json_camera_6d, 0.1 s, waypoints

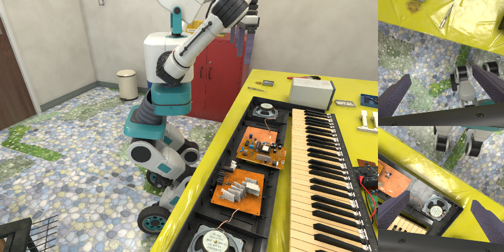R 234 -296 984, 0 87 50, -3 -50 87, 128. L 263 -481 1322, 0 87 50, 3 50 -87, 128. Base. Camera 516, 0 -87 -50
{"right": {"position": [0.234, -0.296, 0.984], "rotation": [-1.000, 0.017, -0.026, -0.031, -0.499, 0.866], "gripper": 0.128}, "left": {"position": [0.263, -0.481, 1.322], "rotation": [0.999, -0.017, 0.029, 0.033, 0.498, -0.867], "gripper": 0.128}, "base": [0.000, 0.000, 0.000]}

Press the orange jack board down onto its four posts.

{"right": {"position": [0.234, -0.297, 0.985], "rotation": [-0.999, 0.017, -0.027, -0.032, -0.498, 0.867], "gripper": 0.128}, "left": {"position": [0.263, -0.481, 1.323], "rotation": [0.999, -0.019, 0.028, 0.033, 0.497, -0.867], "gripper": 0.128}, "base": [0.003, -0.001, -0.119]}
